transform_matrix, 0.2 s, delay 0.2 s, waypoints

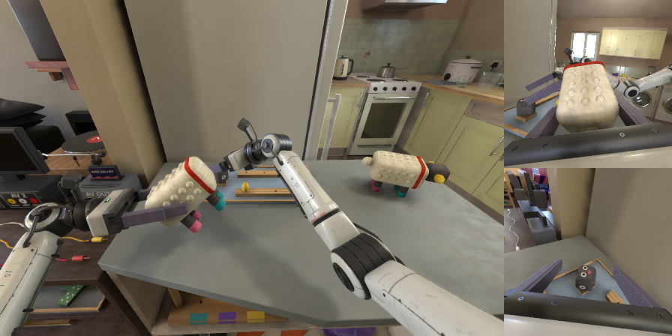R 755 -21 105, 67 55 -50, 65 -76 2, 124. L 536 76 145, 9 -100 0, -96 -8 26, 102. Base. Camera 158 -17 453, 83 -16 -54, -19 -98 0
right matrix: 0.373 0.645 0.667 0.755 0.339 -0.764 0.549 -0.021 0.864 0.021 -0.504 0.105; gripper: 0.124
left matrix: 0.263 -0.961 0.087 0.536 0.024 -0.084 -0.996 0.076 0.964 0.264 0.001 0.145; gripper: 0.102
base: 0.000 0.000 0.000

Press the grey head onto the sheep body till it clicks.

right matrix: 0.405 0.625 0.667 0.758 0.332 -0.780 0.530 -0.020 0.852 0.006 -0.524 0.104
left matrix: 0.275 -0.957 0.087 0.536 0.025 -0.083 -0.996 0.076 0.961 0.276 0.001 0.145; gripper: 0.092
base: 0.000 0.000 0.001
